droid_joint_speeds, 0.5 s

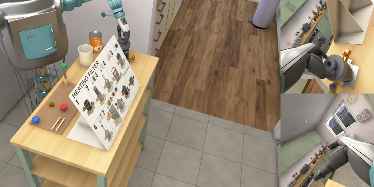R joints 47 70 20 118 -105 68 -82, 415 -378 526, 66 75 -6, 75 -65 14, 96, tips 15 -12 123, 21 106 124, 4 106 125. L joints 67 98 -55 126 76 -67 39, 382 430 161, -1 0 -100, -99 -11 1, 27, tips 15 -16 124, 16 -73 125, 7 -44 67. Torso joints 456. Base. Camera 1568 -367 1126, -55 45 -70, 57 82 8

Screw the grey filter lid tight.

[0.00, 0.00, 0.00, 0.00, 0.00, 0.00, 0.00, 0.00, 0.000, 0.000, 0.000, 0.000, 0.000, 0.000, 0.000, 0.000, 0.000, 0.03, -0.27, 0.00, -0.79, 1.30, -0.29, -2.62, 0.87, 0.002, 0.001, 0.000, 0.000, 0.000, 0.000, 0.000, 0.000, -0.006, 0.000, 0.000, 0.000, 0.000]
